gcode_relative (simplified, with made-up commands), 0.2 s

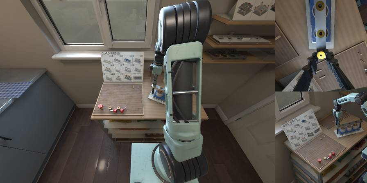R 545 -1 1039, 1 0 -100, -98 22 -1, 24. Base. Camera -2 136 1561, 65 0 -76, 1 -100 0

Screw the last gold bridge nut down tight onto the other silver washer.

G91 G1 X-0.4 Y-0.3 Z-0.2 A0.0 B0.2 C-23.3 S15.7
